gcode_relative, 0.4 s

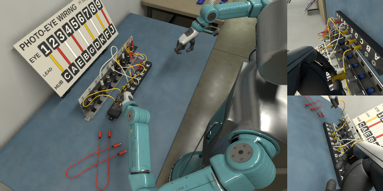R 389 -316 193, 0 0 -100, 69 72 0, 14, tips 17 27 106, 18 67 107, 6 43 74. L 567 101 163, 81 11 -58, -17 99 -4, 1, tips 19 -34 106, 19 -56 108, 7 -45 63. Base. Camera 218 505 909, 27 -54 -80, -90 -44 0

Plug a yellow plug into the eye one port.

T2 G91 G1 X86.5 Y-4.4 Z-7.6 A0.3 B-4.4 C4.3 S0.0
